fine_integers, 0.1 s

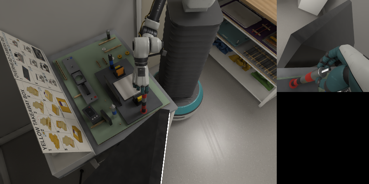R 544 -347 1072, 0 1 -100, 100 -4 0, 18, tips 14 30 124, 24 63 125, 6 62 125, -10 40 63, -21 39 57. Base. Camera 1103 -390 1948, -53 1 -85, 4 100 -1
54445,-34688,107150,-22595,-21716,-92,1789,1375,2991,12447,2378,6316,12504,575,6243,12502,-984,3993,6312,-2091,3890,5697,0,0,0

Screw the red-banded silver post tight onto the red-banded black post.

54567,-34618,107170,-27240,-15500,-47,297,1679,3939,12197,2273,5890,12407,630,5781,12311,-987,3998,6095,-2016,3989,5444,13,-7,1
